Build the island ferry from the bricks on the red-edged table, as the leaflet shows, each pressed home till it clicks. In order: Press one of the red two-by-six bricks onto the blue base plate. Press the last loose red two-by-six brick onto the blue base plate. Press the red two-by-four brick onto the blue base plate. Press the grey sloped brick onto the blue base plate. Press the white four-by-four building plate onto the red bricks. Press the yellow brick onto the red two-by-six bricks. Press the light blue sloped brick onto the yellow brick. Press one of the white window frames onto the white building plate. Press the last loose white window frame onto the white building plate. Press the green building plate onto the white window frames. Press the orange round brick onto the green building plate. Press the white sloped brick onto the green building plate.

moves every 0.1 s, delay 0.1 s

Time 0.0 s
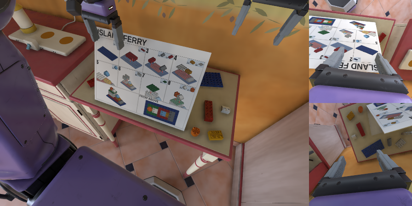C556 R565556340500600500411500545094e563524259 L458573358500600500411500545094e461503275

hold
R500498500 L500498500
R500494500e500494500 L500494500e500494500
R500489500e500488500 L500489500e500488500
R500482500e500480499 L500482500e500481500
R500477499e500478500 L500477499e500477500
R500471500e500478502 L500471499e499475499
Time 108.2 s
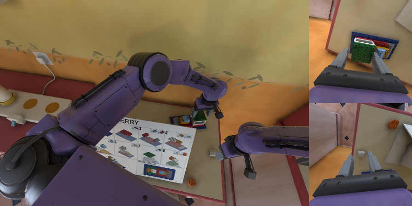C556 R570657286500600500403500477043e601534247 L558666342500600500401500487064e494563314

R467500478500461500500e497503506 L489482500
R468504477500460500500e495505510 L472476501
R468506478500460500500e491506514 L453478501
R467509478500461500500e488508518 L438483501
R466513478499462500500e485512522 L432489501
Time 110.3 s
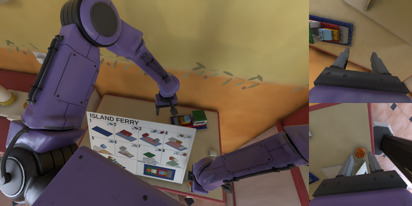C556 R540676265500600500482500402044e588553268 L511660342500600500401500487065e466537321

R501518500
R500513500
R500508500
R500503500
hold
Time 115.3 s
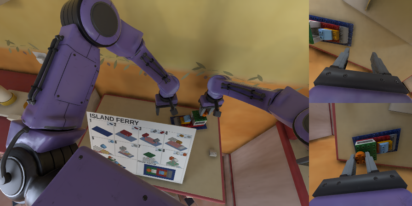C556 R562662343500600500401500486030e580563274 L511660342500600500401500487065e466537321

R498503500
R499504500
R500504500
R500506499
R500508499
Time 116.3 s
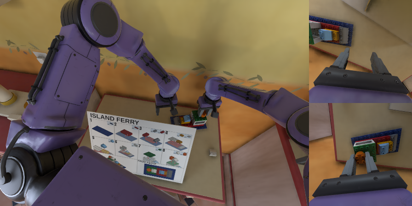C556 R561664344501600500401501487030e579565275 L511660343500600500401500487065e467537322

hold
hold
R500504499
R500501499499500500514
R500500499499500500508
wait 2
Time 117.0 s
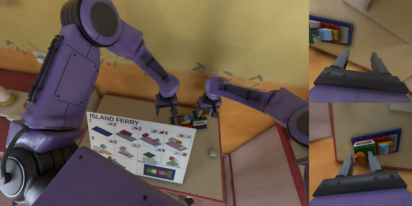C556 R561664342501600499401501487038e579564274 L511660342500600500401500487065e466537321

R500497499
R500490500e505497498
R501482498500501500500e508487494
R504479483500503501500
R507481465500506501505
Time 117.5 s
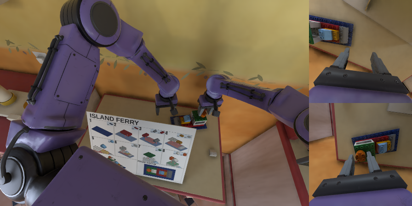C556 R561660342501600500401501487038e580563273 L511660342500600500401500487065e466537321

R510491449500509500500
R511501441500511500500
R512511438500511501500
R512517439499511501500e514477481
R511523442499510501500e509486487
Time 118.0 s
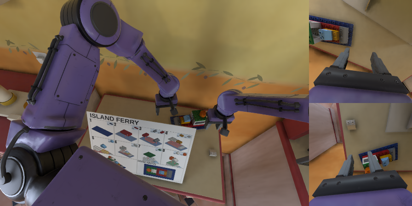C556 R566659319500600501400500502043e589545265 L511660342500600500401500487065e466537321

R510528448499509500500e503493494
R508531460
R505531473500503500500
R502526486
R501519495
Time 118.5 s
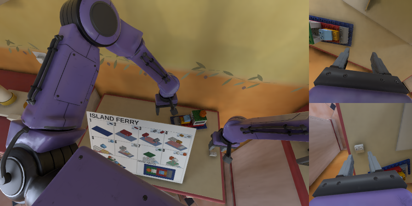C556 R570672300500600500401500512043e590543263 L511660342500600500401500487065e466537321

R500510499
R500504500
hold
hold
hold
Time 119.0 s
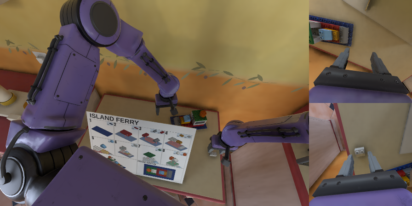C556 R570676299500600500401500512043e588546265 L511660342500600500401500487065e466537321

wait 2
R501506499
R501513499499500500500
R501518499
R500517500
R500513500
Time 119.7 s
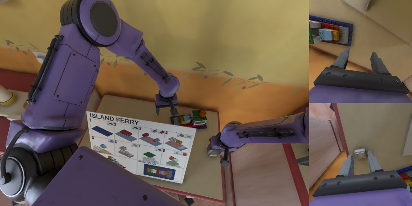C556 R571679299500600499401500512043e588549267 L511660342500600500401500487065e466537321

R500507500
R500503500
hold
hold
R500500500500500500476
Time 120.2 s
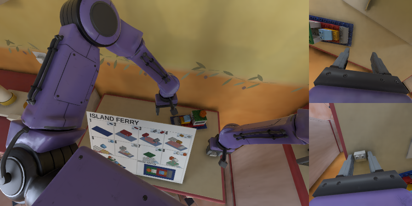C556 R571683299500600499401500512043e587552268 L511660342500600500401500487065e466537321

hold
hold
hold
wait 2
R500489501
R499477503500498500500e507484490
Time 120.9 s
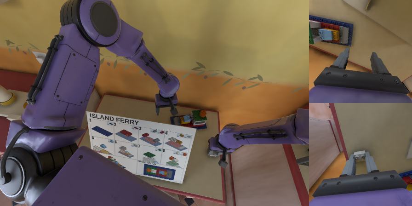C556 R570683299500600499401500512031e587552268 L511660342500600500401500487065e466537321

R496463510500491500500e512479485
R492457516500482500500e515481483
R490459523500472500500
R489466527500465500500
R489474530500461500500
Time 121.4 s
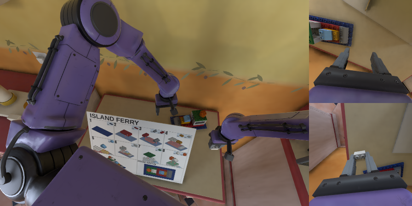C556 R568668304500600500400500493031e592544262 L511660343500600500401500487065e466537321

R488479530500459500500
R488483530500458500500e506516503
R487486530500457500500e504518505
R487488530500457500500e501521508
R487490531500457500500
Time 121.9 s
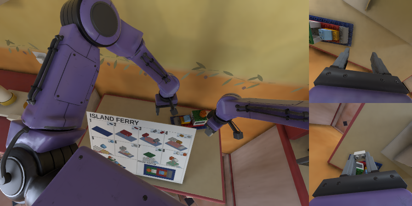C556 R563658317500600500426500433031e595549262 L511660342500600500401500487065e466537321

R487492531500457500500
R486494532501457500500
R486497533501459500500
R486500533501462500500
R487508530501472500500e483529514
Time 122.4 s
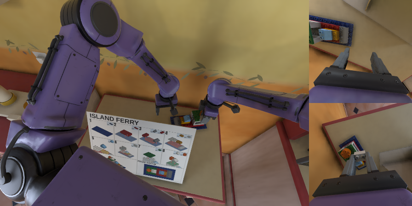C556 R556655332500600499485500401031e591559268 L511660342500600500401500487065e466537321

R489515525501482500500e482529513
R493519515
R497517507501497500500
R500511502
hold
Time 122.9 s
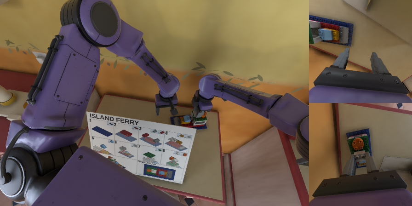C556 R552660342500600500513500401031e584570273 L511660342500600500401500487065e466537321

hold
hold
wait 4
R502501499
R504502499
R503503499
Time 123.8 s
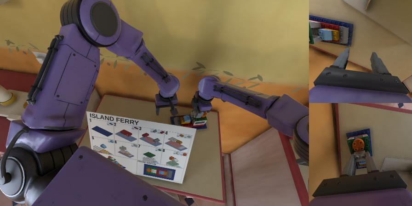C556 R552662342500600500513500401031e584571273 L511660342500600500401500487065e466537321

R501503500
R500503500
R500504500
R500506500
R500508500
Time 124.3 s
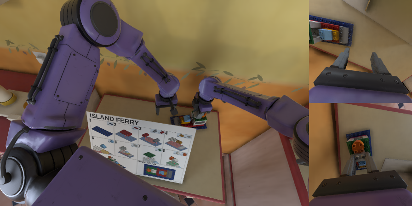C556 R553663342500600500513500401031e584571273 L511660342500600500401500487065e466537321

R500509500
R500509500
hold
hold
hold
